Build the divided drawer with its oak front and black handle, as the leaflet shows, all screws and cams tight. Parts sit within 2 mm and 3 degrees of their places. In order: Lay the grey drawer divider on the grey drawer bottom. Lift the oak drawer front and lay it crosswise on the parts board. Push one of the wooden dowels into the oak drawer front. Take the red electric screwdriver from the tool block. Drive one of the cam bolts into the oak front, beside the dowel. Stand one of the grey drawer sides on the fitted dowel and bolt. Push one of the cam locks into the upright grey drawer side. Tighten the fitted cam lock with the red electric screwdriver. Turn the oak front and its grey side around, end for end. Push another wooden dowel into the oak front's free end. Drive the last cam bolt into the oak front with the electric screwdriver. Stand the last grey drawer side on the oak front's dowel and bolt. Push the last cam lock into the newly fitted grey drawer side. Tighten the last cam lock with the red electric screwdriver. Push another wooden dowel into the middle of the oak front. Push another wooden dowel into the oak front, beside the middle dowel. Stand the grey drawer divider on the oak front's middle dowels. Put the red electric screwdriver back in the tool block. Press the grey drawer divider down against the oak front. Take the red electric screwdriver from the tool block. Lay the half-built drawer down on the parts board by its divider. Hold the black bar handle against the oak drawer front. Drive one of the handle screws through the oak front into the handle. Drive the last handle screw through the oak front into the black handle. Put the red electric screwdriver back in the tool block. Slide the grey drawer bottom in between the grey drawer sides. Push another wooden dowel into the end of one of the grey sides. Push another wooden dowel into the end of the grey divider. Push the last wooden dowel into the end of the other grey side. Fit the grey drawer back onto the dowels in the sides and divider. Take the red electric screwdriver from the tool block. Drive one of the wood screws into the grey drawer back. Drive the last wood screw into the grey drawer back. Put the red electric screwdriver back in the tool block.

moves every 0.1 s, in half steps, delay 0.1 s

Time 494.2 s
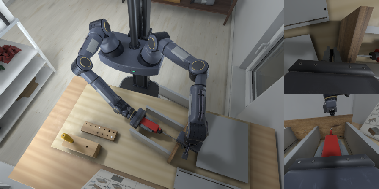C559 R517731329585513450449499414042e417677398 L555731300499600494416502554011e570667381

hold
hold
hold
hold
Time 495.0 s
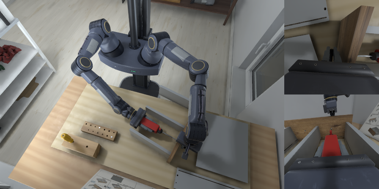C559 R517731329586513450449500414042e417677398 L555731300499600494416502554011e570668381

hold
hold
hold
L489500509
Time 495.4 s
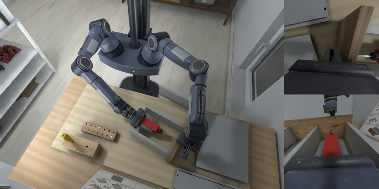C559 R517731329586513450449500414042e417677398 L555731300499600494416502554011e570668381

hold
hold
hold
hold
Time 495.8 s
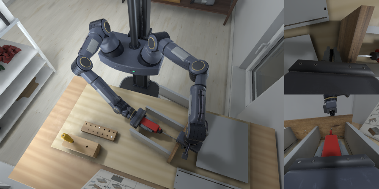C559 R517731329585513450449499414042e417677398 L555731300499600494416502554011e570668381

hold
hold
hold
hold
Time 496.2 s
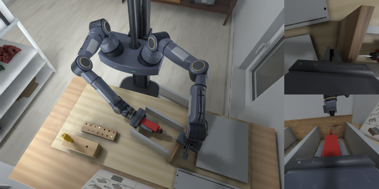C559 R517731329585513450449500414042e417677398 L555731300499600494416502554011e570668381

L489500509
hold
hold
hold
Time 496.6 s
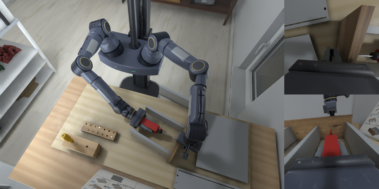C559 R517731329585513449449500414042e417678398 L555731300499600494416502554011e570668381

hold
hold
hold
hold
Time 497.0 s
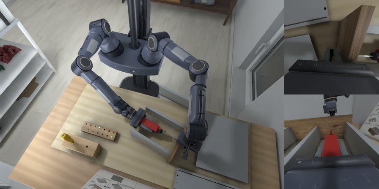C559 R517731329585513450449500414042e417677398 L555731300499600494416502554011e570668381

hold
hold
hold
hold
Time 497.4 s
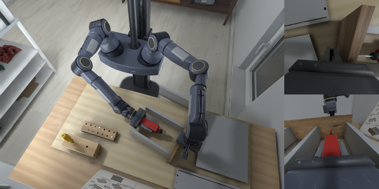C559 R517731329585513450449500414042e417677398 L555731300499600494416502554011e570668381

L491500508
hold
hold
hold
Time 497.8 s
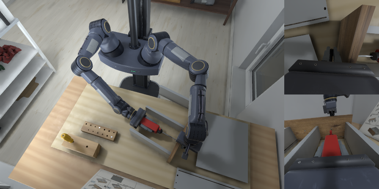C559 R517731329585513449449500414042e417677398 L555731300499600494416502554011e570668381

hold
hold
hold
hold
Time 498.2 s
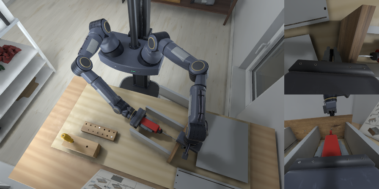C559 R517731329585513449449499414042e417678398 L555731300499600495416502554011e570668381

hold
hold
hold
hold
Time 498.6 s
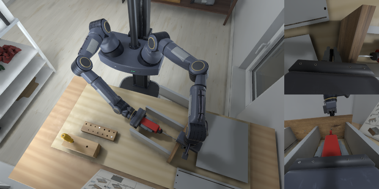C559 R517731329585513449449500414042e417678398 L555731300499600495416502554011e570668381

hold
L491500508
hold
hold
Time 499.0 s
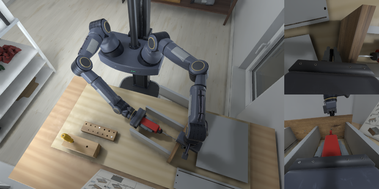C559 R517731329585513450449500414042e417678398 L555731300499600495416502554011e570668381

hold
hold
hold
hold
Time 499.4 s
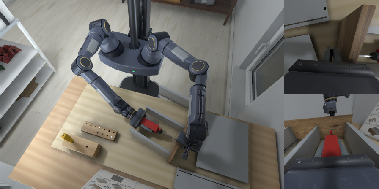C559 R517731329585513449449500414042e417678398 L555731300499600495416502554011e570668381

hold
hold
hold
hold
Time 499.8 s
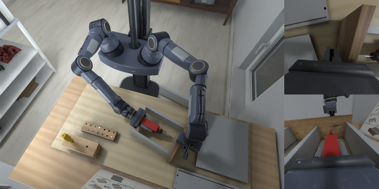C559 R517731329585513449449500414042e417678398 L555731300499600495416502554011e570668381

hold
L491500508
hold
hold
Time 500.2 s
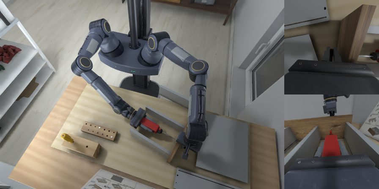C559 R517731329585513449449500414042e417678398 L555731300499600495416502554011e570668381

hold
hold
L489502509
hold
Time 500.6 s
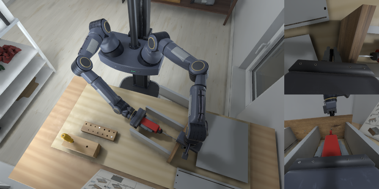C559 R517731329585513449449499414042e417678398 L555731300499600495416502554011e570668381

hold
hold
hold
hold
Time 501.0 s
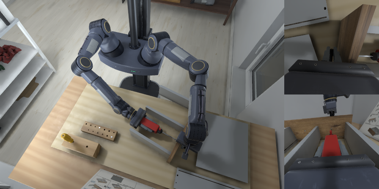C559 R517731329585513449449500414042e417678398 L555732300499600494416502554011e570668381

hold
hold
hold
R506494500 L491500508
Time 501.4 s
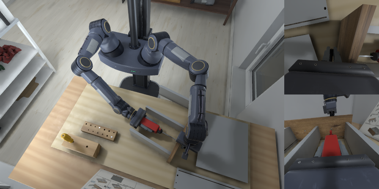C559 R517731329585513449449500414042e417678398 L555732300499600494416502554011e570668381

R503494503 L493498507501500501500
R500496503 L495496506
R499496504 L498494506
R498496506
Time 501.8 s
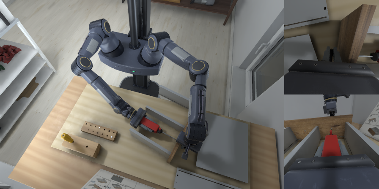C559 R517731329585513449449500414042e417677398 L555732300499600494416502554011e570668381

R496496507 L498494506499500501500
R496496507500502500500 L499492504
R496496507
R498496506
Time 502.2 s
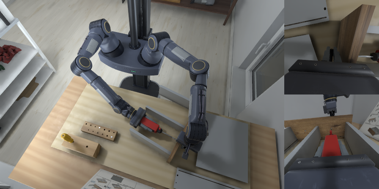C559 R516731329585513449449500414042e416677399 L555731300498600494416502554011e570668381

hold
hold
hold
hold
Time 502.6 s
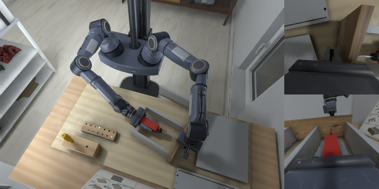C559 R516731330585513449448500414042e416677399 L555731300498600494416501554011e571667381

R499498504
hold
hold
hold
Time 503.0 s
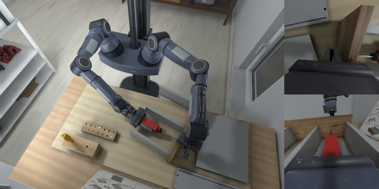C559 R516731330585513449448500414042e416677399 L555731300498600494416501554011e571667381

hold
hold
hold
hold
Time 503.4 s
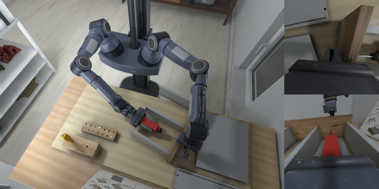C559 R516731330585513449448500414042e416677399 L555731300498600494416501554011e570667381

R499496501
R497496500
hold
R497496500
